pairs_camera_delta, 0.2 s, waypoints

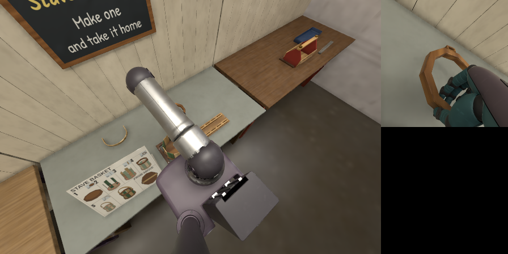R -111 -54 1054, 4 44 90, -37 -83 42, 8, tips 17 34 123, 22 58 126, 6 56 125, -13 55 121, -27 56 108. Base. Camera 1029, 0 -47 -88

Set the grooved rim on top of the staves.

position x=+10 y=+11 z=-31 rotation rx=+0.0 ry=-5.6 rz=-9.5 grip=-8 thumb thumb_x=+0 thumb_y=+43 thumb_z=-25 index index_x=-2 index_y=-27 index_z=-13 middle middle_x=-1 middle_y=-15 middle_z=-8 ring ring_x=+1 ring_y=-5 ring_z=-3 little little_x=+0 little_y=+0 little_z=+0 | base forward=+0 left=+0 turn_left=+0.0
